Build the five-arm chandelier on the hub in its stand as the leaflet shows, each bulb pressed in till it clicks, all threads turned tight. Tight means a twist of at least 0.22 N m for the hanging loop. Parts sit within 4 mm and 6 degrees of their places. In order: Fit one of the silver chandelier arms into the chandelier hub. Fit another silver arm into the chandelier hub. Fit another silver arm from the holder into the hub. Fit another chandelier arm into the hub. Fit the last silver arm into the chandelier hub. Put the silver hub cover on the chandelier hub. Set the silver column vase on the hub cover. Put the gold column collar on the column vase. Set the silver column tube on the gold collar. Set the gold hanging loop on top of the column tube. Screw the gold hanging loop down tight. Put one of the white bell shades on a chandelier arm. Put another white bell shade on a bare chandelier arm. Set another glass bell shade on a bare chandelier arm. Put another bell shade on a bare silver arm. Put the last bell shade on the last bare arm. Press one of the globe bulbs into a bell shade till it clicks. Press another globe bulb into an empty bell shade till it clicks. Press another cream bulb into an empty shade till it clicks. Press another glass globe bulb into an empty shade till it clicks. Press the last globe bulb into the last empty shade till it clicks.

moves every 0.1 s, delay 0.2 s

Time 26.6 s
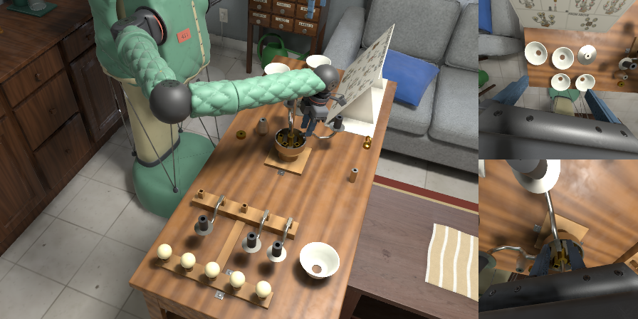C546 R560742521485599496528500404032e452673475 L576689632500600500447500415110e582655756

R502485456502484496500e486501494
R496491450503486494500
R491495448504488493504
R487500450504489493500
R486502450505489492500
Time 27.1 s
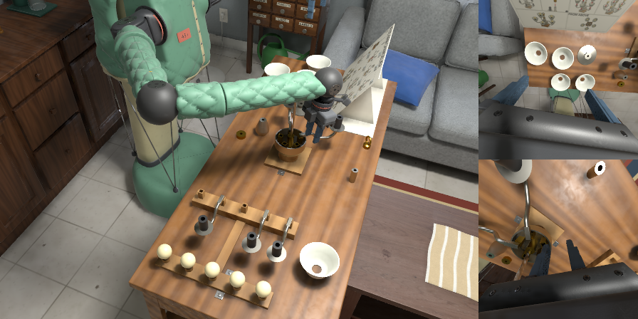C546 R560736499494600497552501414032e440674471 L575689632500600500447500415110e582655756

R485504450506488492500e469515490
R484505452506488492500
R484505452506489492500
R483507453507489492500
R483507453507488493500
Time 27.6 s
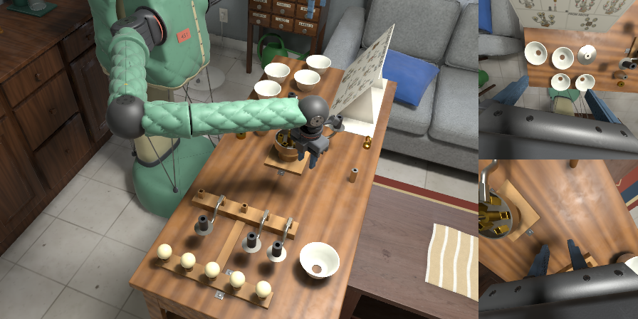C546 R552739473508599508569500427036e420682465 L575689632500600500447500415110e582655757

R484507453508488493500
R484507454508488493500e493514498
R483508454509488494500e498512499
R484508458509487494500
R486508462509488494500
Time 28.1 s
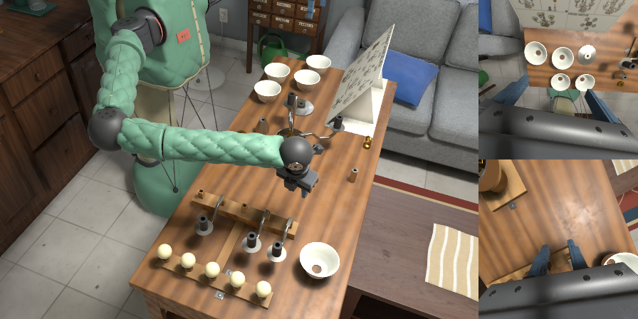C546 R543744447516595526583501444036e410690464 L575689632500600500447500415110e582655756

R489508472508490495500
R492506481507492496500
R496504492504494498500
R498502498503496499500
R499500501
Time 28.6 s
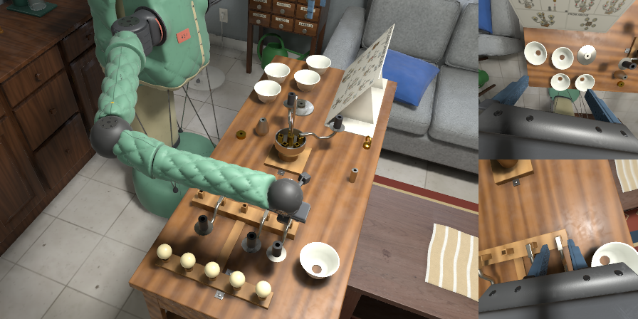C546 R538749433518589542592500461036e411696463 L575689632500600500447500415110e582655757

hold
hold
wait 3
R501497503
hold
hold
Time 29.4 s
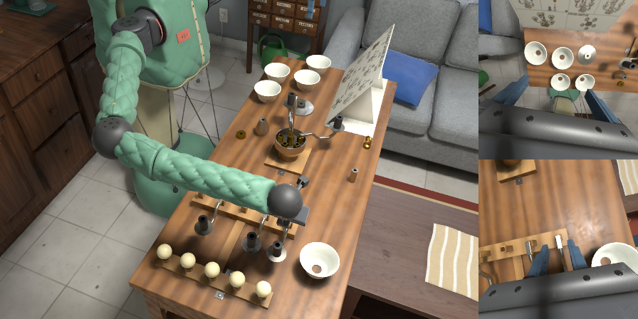C546 R537749433518588543592500461036e412696463 L575689632500600500447500415110e582655757

hold
hold
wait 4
R500505502
R500512502
R500516502
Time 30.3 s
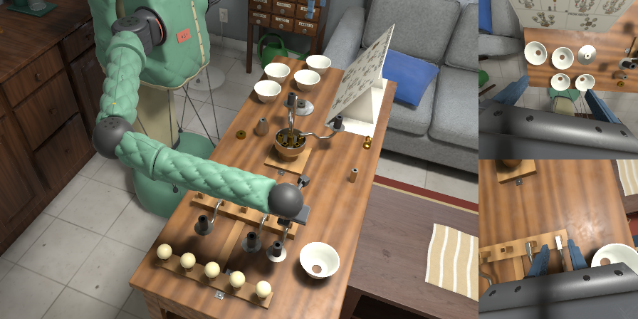C546 R538750433518588543592500461036e412697463 L575689632500600500447500415110e582655757

R499516501
R499514501
R499510502
R500504502
hold
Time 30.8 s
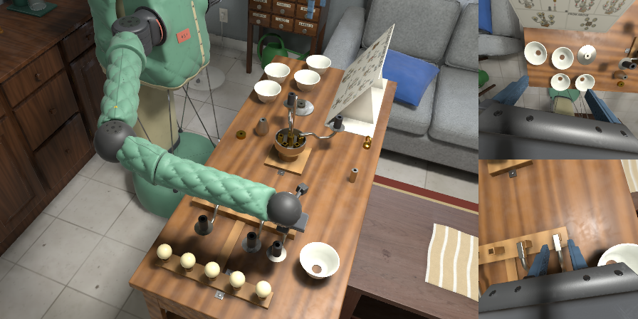C546 R538758433518588543592500461036e412700464 L575689632500600500447500415110e582655757

hold
R499498501500500500464
hold
hold
R500498502
hold
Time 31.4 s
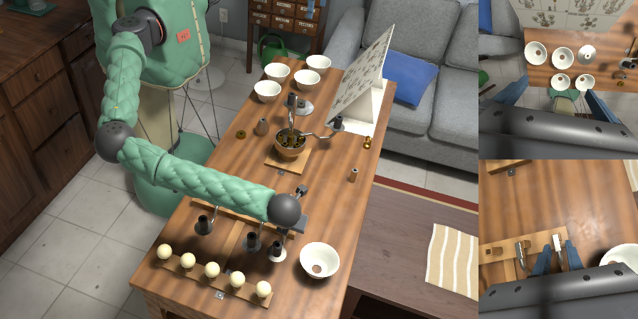C546 R538759433518588543592500461012e412700464 L575689632500600500447500415110e582655757

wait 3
R500492501
R500485501
R500476501e509491500
R500470502499499500500
R500472507499494499500
